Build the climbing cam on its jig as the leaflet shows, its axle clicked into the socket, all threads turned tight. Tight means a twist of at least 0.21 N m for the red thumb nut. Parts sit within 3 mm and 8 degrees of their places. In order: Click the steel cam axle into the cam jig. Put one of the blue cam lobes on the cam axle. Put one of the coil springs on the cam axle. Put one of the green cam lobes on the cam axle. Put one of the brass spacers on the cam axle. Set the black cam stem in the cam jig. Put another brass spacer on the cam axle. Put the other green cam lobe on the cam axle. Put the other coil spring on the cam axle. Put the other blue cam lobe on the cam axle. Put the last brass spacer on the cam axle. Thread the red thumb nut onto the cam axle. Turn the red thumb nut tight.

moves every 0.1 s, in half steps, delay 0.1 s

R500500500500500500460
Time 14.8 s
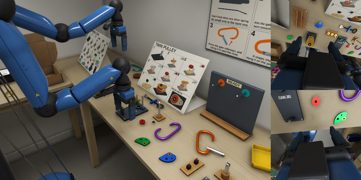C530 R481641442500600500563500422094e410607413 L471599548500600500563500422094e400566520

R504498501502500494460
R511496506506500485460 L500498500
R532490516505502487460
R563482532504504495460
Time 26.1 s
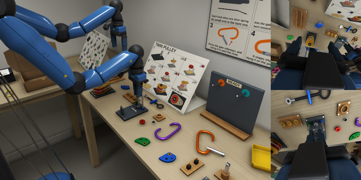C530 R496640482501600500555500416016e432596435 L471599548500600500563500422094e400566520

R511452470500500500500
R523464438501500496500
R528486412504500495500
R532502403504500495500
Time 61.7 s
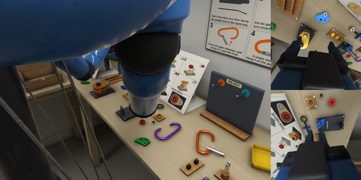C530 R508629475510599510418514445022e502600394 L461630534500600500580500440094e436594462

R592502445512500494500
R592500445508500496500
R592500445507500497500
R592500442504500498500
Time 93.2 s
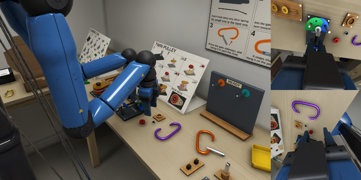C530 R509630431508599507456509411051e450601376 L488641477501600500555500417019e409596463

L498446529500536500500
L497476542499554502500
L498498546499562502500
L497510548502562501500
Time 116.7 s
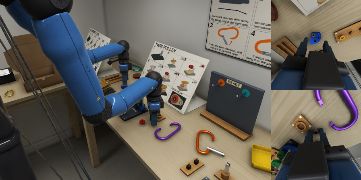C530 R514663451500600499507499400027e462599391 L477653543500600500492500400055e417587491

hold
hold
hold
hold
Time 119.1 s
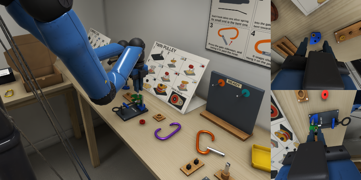C530 R497633481500600500419500442014e464593410 L477653543500600500492500400055e417587491

hold
hold
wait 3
R500504500
R500510500
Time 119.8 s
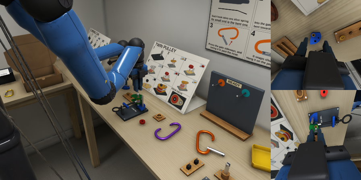C530 R496633482500600500417500445014e464593410 L477653543500600500492500400055e417587491

R500518500
R500522500
R501530498
R500536500
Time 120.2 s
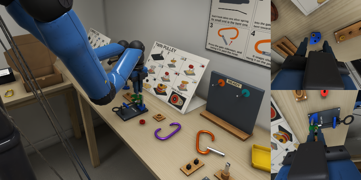C530 R496637482500600500417500445014e464593410 L477653543500600500492500400055e417587491

R498532499
R499522497
R500510500
hold
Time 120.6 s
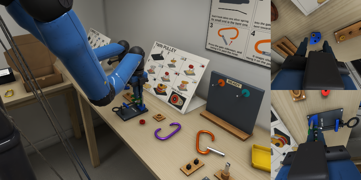C530 R496643482500600500417500445014e463593409 L477653543500600500492500400055e417587491

hold
hold
hold
hold
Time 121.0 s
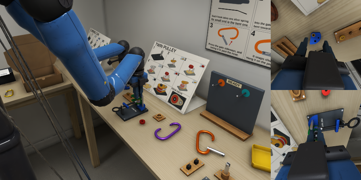C530 R496644482500600501417500445014e463593409 L477653543500600500492500400055e417587491

hold
hold
R499500502500500500510 L500514500
R499500502500500500509 L500528500
L498536499
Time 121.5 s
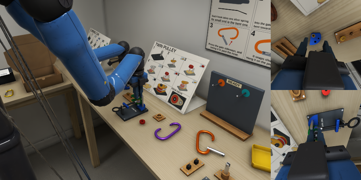C530 R496644482500600500417500445014e463593409 L477656543500600500492500400055e417587491

L500536500
L500526500
R500496500 L500516500
R501486498 L498510499
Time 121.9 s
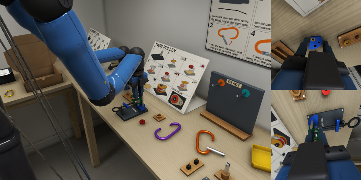C530 R496644482500600500417500445023e463593409 L477662543500600500492500400055e418586492

R499474497 L498504499500500500478
R498458499
R500444496
R509446469501496498500 L500500500
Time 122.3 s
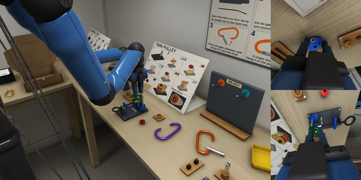C530 R496637482500600501417501445023e464593409 L477663543500600500492500400045e418586492

R516460440501492496500
R519480420504488495500
R524494408509486493500
R525502405511486489500
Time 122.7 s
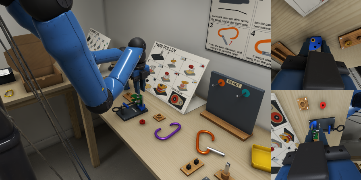C530 R499630468503600504421505439023e462596402 L477663544500600500492500400042e418586492

R525502405509486488500 L501498498
R525500405500486496500 L501484498
R524500407490488503500 L500466500
R522502414491488501500 L499444502
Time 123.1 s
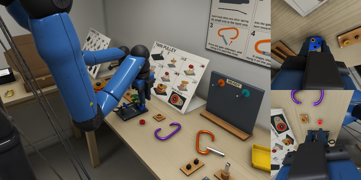C530 R505630447507599509428511431023e455600384 L477661543500600500492500400042e418586492

R521502422496488499500 L500422500
R516500440499492497500 L503406493500494500500
R508500460501494498500 L506404483500484500500
R503500480 L511424464499466502500
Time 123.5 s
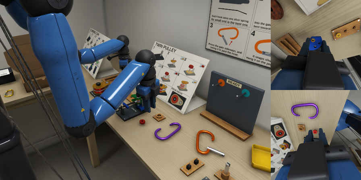C530 R509630432507599507434510426023e451601377 L477643542501600500496500400042e416588490

L520448448499448502500
L522474440499440502500
L523490438497440501500
L523498438498440499500
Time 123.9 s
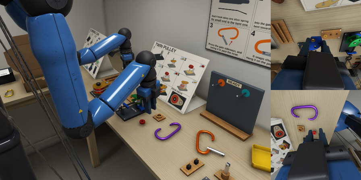C530 R509630431507599507434510425023e450601376 L481633531500600500534500406042e417589486

L523498438500438500500
L522500436500438500500
L523498438500440500500
L523500438500440500500
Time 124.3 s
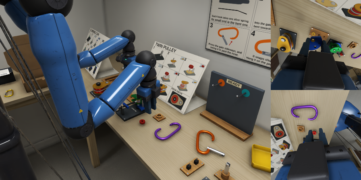C530 R509630431507599507434510425023e450601376 L486633519500600500569500427042e418590480

L523500438500438500500
L523500438498438499500
L523500438499440497500
L521500437500440500500
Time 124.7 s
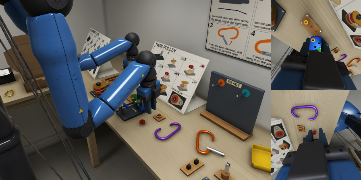C530 R509630431507599507434510425023e450601376 L491633503500600500596500472042e419591475

L521498437500438500500
R500500500 L522498440500438500500
L522498442500442500500
L519500449498450499500
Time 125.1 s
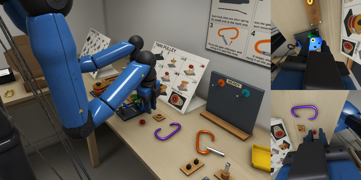C530 R509630431507599507434510425023e450601376 L496633490500600500598500518042e420591470

L515500459498460499500
L510498474500472500500
L504498484501484498500
L502500490500492500500
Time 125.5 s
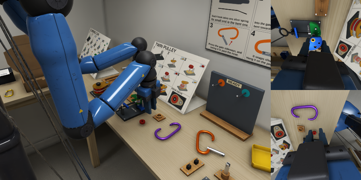C530 R509630431507599507434510425023e450601376 L499633482500600500590500543042e422590467

L502500494500496500500
hold
hold
hold
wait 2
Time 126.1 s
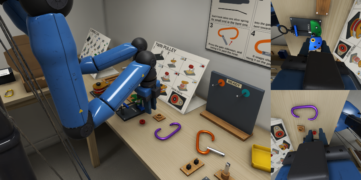C530 R509630431507599507434510425023e450601376 L500633481500600500589500546042e422591466

L500506500
L500512500500498500500
L500516500
L498518499
L498522499
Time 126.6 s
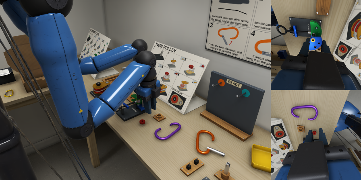C530 R509630431507599507434510425023e450601376 L500636481500600500588500547042e422591466

L500526500
L500522500
L500516500
L498508499
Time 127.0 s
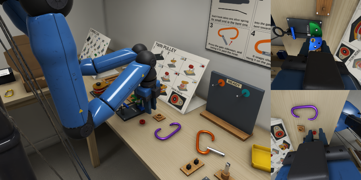C530 R509630431507599507434510425023e450601376 L500641481500600500588500547042e421591466

hold
hold
L500500500500500500510
hold
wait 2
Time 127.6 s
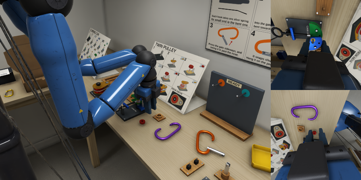C530 R509630431507599507434510425023e450601376 L500642481500600500588500547042e421591466

hold
hold
L500484500
L498454499
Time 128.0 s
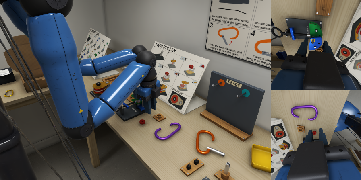C530 R509630431507599507434510425023e450601376 L500642481500600500588500547052e421591466

L492444516500500500480
L477460545500496500500
L463486570499494502500
L456508582499494502500
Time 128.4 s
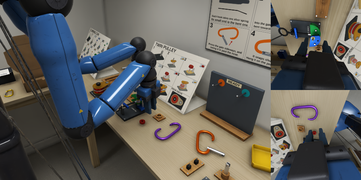C530 R509630431507599507434510425023e450601376 L498633484501600500588499547051e421591468

L456518588500494500500
L454522589500492500500
L456530584500492500500
L461542575502494501500
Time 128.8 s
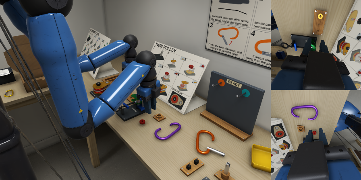C530 R509630431507599507434510425023e450601376 L488636505500600499585500552032e416593474

L469550559502496501500
L480552535
L492544516
L498530506
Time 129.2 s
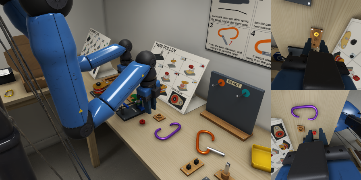C530 R509630431507599507434510425023e450601376 L481645517500600500584500555032e412593477

L500516500
L499508497500498500500
L500504500
L500502500
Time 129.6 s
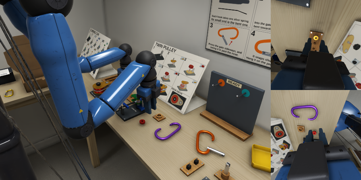C530 R509630431507599507434510425023e450601376 L481651518500600500583500555032e412593477

hold
hold
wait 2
L500512500
L500526500
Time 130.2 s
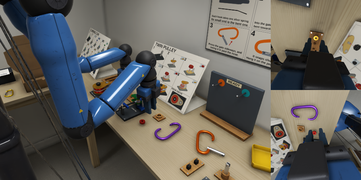C530 R509630431507599507434510425023e450601376 L481651518500600500583500556032e412593477

L500532500
L500530500
L500522500
L500514500
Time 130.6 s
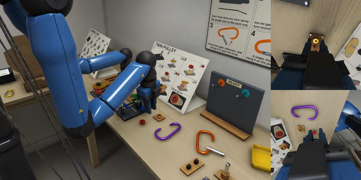C530 R509630431507599507434510425023e450601376 L481658518500600500583500556032e412593478

L500508500
L500506500
hold
hold
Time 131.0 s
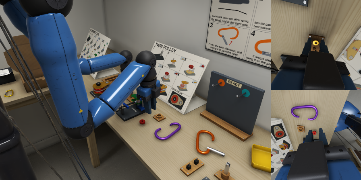C530 R509630431507599507434510425023e450601376 L481660518500600500583500556032e413593478

L498498499500500500479
hold
hold
hold
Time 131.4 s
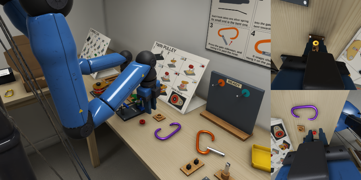C530 R509630431507599507434510425023e450601376 L481660518500600500583500556020e412593478

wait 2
L500498500
L500484500
L500466500
L501442498
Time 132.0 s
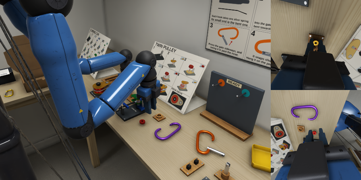C530 R509630431507599507434510425023e450601376 L481658518500600500583500556019e412593478

L501420496
L506408483
L515410465
L528438438
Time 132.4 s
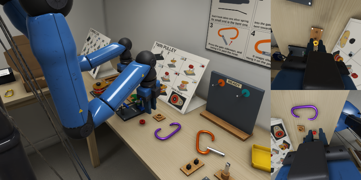C530 R509630431507599507434510425023e450601376 L482640516500600500583500556019e412593477

L537470412
L542490398
L542496400
L536498415
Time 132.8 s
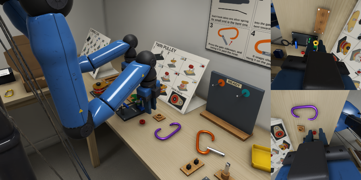C530 R509630431507599507434510425023e450601376 L490634496500600500583500556019e416593472

L529500434
L519500454
L511500472
L505500487
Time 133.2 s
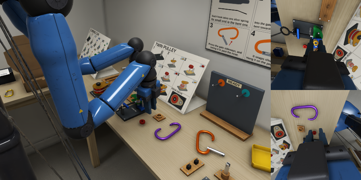C530 R509630431507599507434510425023e450601376 L495634483500600500583500556019e419592467

L503500493
hold
hold
hold
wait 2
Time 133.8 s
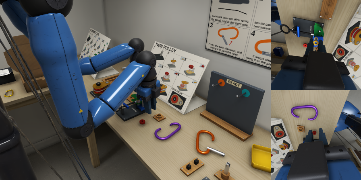C530 R509630431507599507434510425023e450601376 L496634482500600500583500556019e419592467

L500504500
L500512500
L500518500
L500522500
L500522500
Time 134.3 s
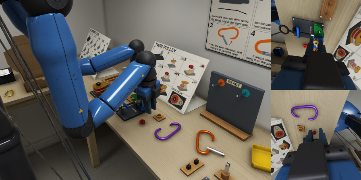C530 R509630431507599507434510425023e450601376 L496636482500600500583500556019e419592467

L500520500
L500512500
hold
hold
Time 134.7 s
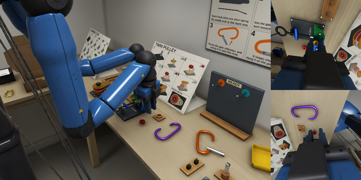C530 R509630431507599507434510425023e450601376 L496640482500600500583500556019e418592466

hold
L500500500500500500510
L500500500500500500508
hold
hold
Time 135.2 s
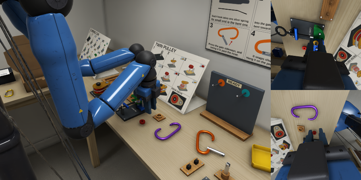C530 R509630431507599507434510425023e450601376 L496640482500600500583500556026e418592466

R500500500498498499516 L500496500
R499500504498490499500 L500474500
R495502507498478499500 L495454502
R494504511496462499500 L476452519501500498500
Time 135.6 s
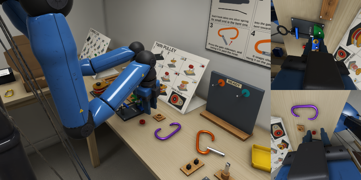C530 R509630431507600507439510422039e450601377 L496637482500600500583500556027e419592466

R493506512494450498500 L452462536503500497500
R492506516494442498500 L435478548503500497500
R491506518494440498500 L423494557503500497500
R491506518494440498500 L420502560503500497500
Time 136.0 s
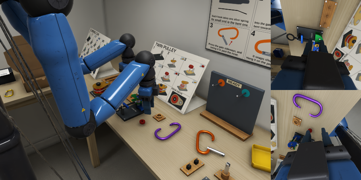C530 R508632434506600506468507405039e451601378 L487630489502600501583497556027e412595468

R491506518496438499500 L421502558503500497500
R494506517496438499500 L423500559503500497500
R494506517496438499500 L423500557503500497500
R492508516494438498500 L427502554503500497500
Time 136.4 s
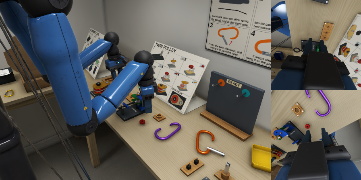C530 R506633438505600505515504401039e452601379 L470630502506600503583494555027e399599468

R492508516494440498500 L435502548505500498500
R493506519496440500500 L452500537503500497500
R493508519496438500500 L467500524503500499500
R494510517496438500500 L485500511
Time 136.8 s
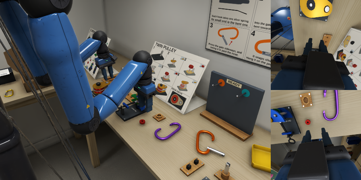C530 R504635442504600503563500422039e454601381 L455630513509599506583490555027e390600466

R492512516497438501500
R492512516497438501500
R492514516498438499500
R493516519498440499500
